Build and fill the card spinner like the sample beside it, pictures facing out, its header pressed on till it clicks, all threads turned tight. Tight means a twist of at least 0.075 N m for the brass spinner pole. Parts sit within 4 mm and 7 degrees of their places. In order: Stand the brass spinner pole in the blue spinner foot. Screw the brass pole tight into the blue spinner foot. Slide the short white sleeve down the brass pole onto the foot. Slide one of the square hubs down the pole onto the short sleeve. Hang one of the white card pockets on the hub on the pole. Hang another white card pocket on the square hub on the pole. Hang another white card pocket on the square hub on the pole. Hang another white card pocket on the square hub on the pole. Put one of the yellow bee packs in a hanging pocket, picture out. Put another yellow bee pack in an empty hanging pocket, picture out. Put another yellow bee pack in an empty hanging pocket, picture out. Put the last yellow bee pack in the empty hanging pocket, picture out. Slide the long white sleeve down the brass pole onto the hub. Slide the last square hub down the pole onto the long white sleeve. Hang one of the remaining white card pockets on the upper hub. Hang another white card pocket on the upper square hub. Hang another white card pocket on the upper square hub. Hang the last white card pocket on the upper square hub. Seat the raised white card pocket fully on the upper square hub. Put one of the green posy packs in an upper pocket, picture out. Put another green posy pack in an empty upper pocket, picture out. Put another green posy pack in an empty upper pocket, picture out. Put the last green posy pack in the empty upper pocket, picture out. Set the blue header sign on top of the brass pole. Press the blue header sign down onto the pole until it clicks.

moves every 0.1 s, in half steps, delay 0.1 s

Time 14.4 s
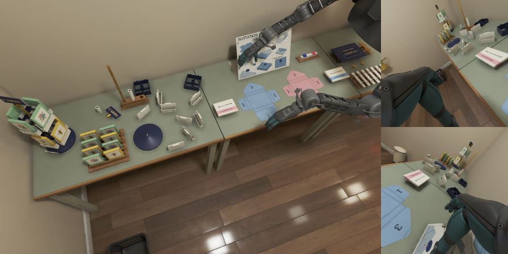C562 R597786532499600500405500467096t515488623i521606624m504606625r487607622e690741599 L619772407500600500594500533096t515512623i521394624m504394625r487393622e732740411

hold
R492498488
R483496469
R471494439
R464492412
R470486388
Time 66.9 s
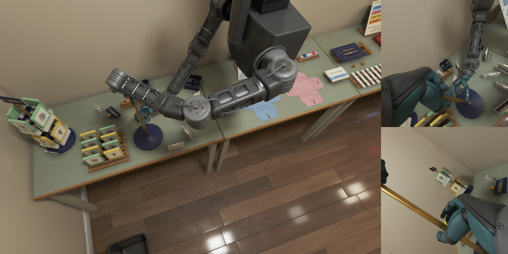C562 R429773412481498402402499519032t515523624i524571625m506570625r490540566e513729510 L429723410503596473511472405006t516466624i524445625m506443625r490457556e507666358

L504500499498620499500
L503500497498620501500t498484494m500507496r500499500
L503500497498622501500e483480573
L501500498498620501500
L501500496498608499500
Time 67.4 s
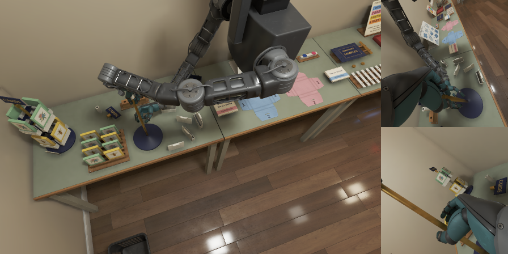C562 R429773412481498402402499519032t515523624i524571625m506570625r490540566e513729510 L430723410477596484423472443006t516465624i525444626m507443625r490457556e502664375

L501500498498590499500
L499500498496558501500
L500500500
L500500500498506501500
hold
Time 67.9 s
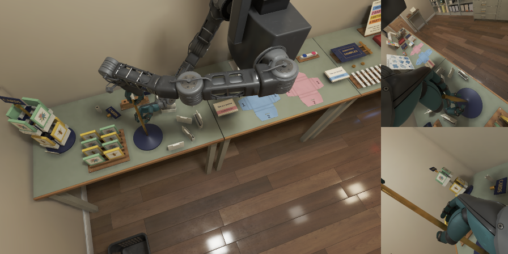C562 R429773412481498402402499519032t515523624i524571625m506570625r490540566e514730510 L430723410471596498405471491006t516465624i525444626m507443625r490457556e501662381

hold
Lt498487495i498508497m499507497
Lt499495498i499503499m500503499
Lt500501500i500499500m500499500
Lt500503500i500497500m501497500
Lt500504500i500495500m500495500
Lt500507500i499490499m500492500r500502504
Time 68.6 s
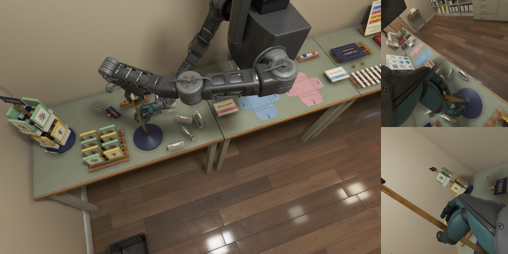C562 R429773412481498402402499519032t515523624i524571625m506570625r490540566e514730510 L430723410472596497405472491011t516467624i525441626m507441625r490457556e501662382

Lt500504500i500491499r500503506
Lt499502500i499495500r500503507
L500500500500498500500i499500500m500499500r500501505
L498500501500476500500r500500504
L498500501500448500500i500501500
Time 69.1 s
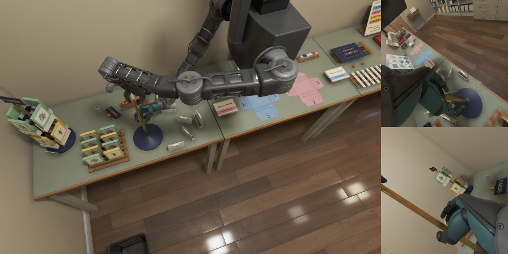C562 R429773412481498402402499519032t515523624i524571625m506570625r490540566e514730510 L430723410471596497405471490023t515472624i524433625m506434625r490460564e501662382

L498500501500418500500e500502477
L497500503500396500500
L494498502500384500500
L494500502500380500500
L496500499500380500500e520510422
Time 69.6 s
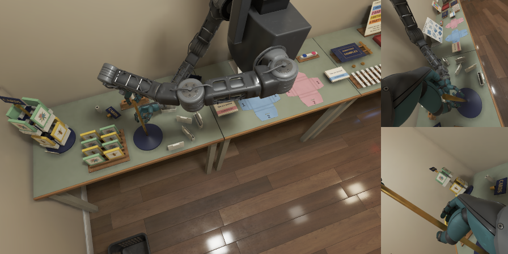C562 R429773412481498402402499519032t515523624i524571625m506570625r490540566e513729510 L429723410483596477442471424023t515472624i524434625m506434625r490460566e502664375

L496500499502380499500
L496500499502380501500
L496500499500382500500e523500438
L498500499500386500500
L497500497502390499500
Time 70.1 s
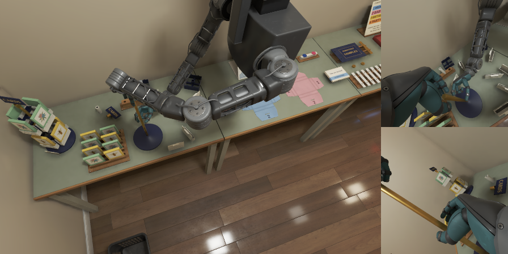C562 R429773412481498402402499519032t515523624i524571625m506570625r490540566e513729510 L429723409511596474537471412023t515472624i524434625m506434625r490460566e507666357

L497500497502390501500e513482465
L499500496502390499500e507490479
L499500496500390500500e506502490
L499502496500388500500
L499500498500384500500
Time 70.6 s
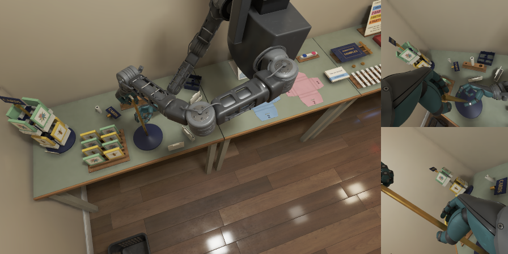C562 R429773412481498402402499519032t515523624i524571625m506570625r490540566e513729510 L429723409527596494594472479023t515472624i524434625m506434625r490460566e510664350

L501500498500382500500
L503500497500384500500e487496528
L503500497501398502500
L501498498501422502500
L500500500500458500500
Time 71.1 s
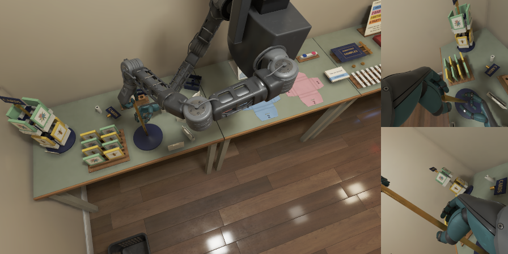C562 R429773412481498402402499519032t515523624i524571625m506570625r490540566e513729510 L429723409519596520571472564023t515472624i524434625m506434625r490460566e508664355

L500500500
L500500500500498500500
hold
L500500500
Lt500496500i500504500m500504500
hold
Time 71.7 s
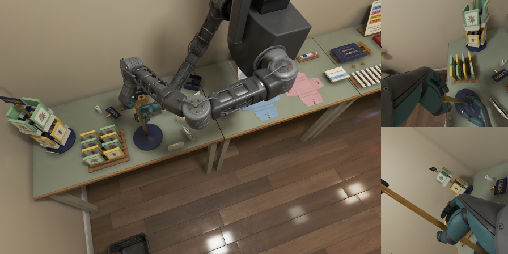C562 R429773412481498402402499519032t515523624i524571625m506570625r490540566e513729510 L429722409517596522563472572023t515472624i524434625m506434625r490460566e507665357

Li500504500m500504500
Lt500497500i500505500m500504500
Lt500497500m500504500
Lt500497500i500505500m500504500
Lt500501500i500505500m500504500
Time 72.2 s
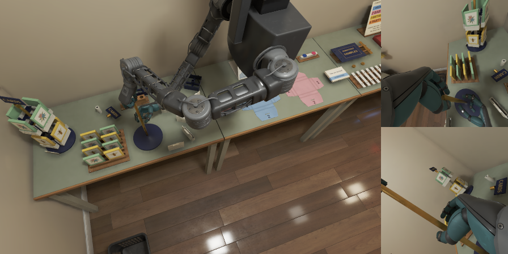C562 R429773412481498402402499519032t515523624i524571625m506570625r490540566e513729510 L429722409517596522563472572011t515467624i524441625m506440625r490460566e507665357

Li500505500m500499500
Li500506500m500499500
Lt500494499i499502499m500503499
Lt501489497i498503498m500506498r500500497
Lt501491498m500505498
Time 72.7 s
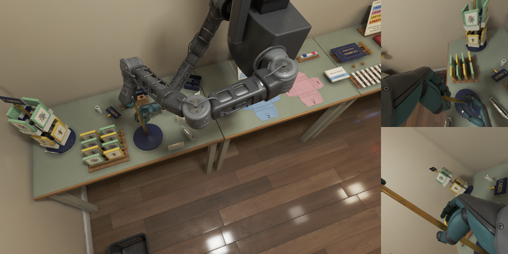C562 R429773412481498402402499519032t515523624i524571625m506570625r490540566e513729510 L429722409517596522563472572009t515468624i525446626m506441625r490460566e507665357

L500500500500508500500t501491498i499504498m499505498r500500497
L501502502500534500500t501489497i499505498m499506497r500500497
L499502502499564498500m499507497e510496477
L499502502499592498500t500489496r500500497
L499502502500610500500t500488496i499506498m500507497r500499497e514494467
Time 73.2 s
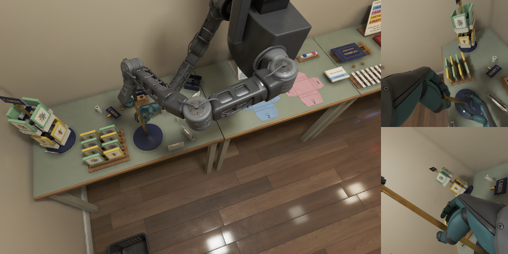C562 R429773412481498402402499519032t515523624i524571625m506570625r490540566e513729510 L429723409522596517578472557007t516466624i524445625m506442625r490460561e508664355

L499500502500616500500t499486495i498507497m500507497
L499500502500616500500t499484494m500508496r500499498
L499500502502612499500r500499498
L500500500502610499500t499485495
L500500500500610500500r500499499
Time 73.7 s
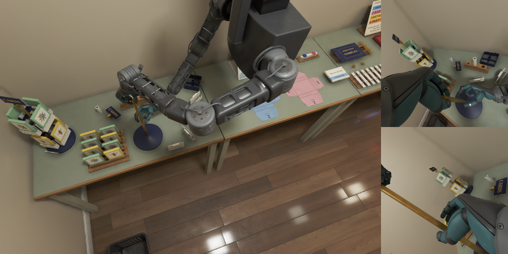C562 R429773412481498402402499519032t515523624i524571625m506570625r490540566e513729510 L429723410526596491590472467006t516466624i523445625m506442625r490458557e510665350

L500500500500610500500e487506528
L500500500500610500500
L500500500500612500500
L501500498500616500500t497485495
L501500498500618500500
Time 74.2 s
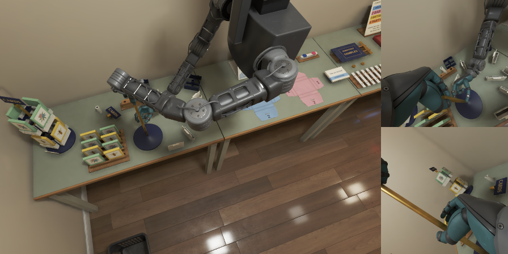C562 R429774412481498402402499519032t515523624i524571625m506570625r490540566e513729510 L430723410507596473524472407006t517466624i523445625m506443625r490457556e507668358

L501500498498620501500e476484573
L501500498498620501500
L501500496498622501500
L501500496498622501500
L499500498498610501500t496486495
